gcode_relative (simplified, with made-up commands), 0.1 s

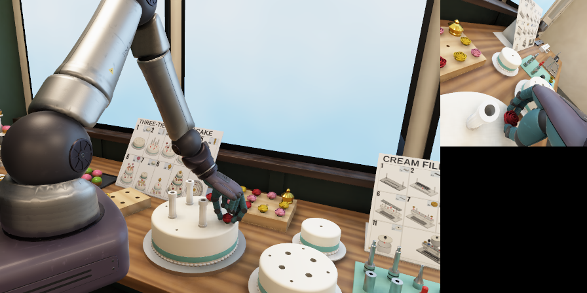R 495 114 916, 0 0 -100, 71 -71 0, 21, tips 15 29 124, 24 65 125, 6 66 125, -10 42 56, -22 41 51. Base. Camera -14 -501 1343, 59 76 -28, 80 -60 4

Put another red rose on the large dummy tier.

G91 G1 X0.0 Y0.0 Z0.0 A0.0 B0.0 C0.0 S7.0
M100 (thumb) -0.9 -5.0 1.3
M100 (index) 0.4 2.4 0.8
M100 (middle) 0.1 1.9 0.8
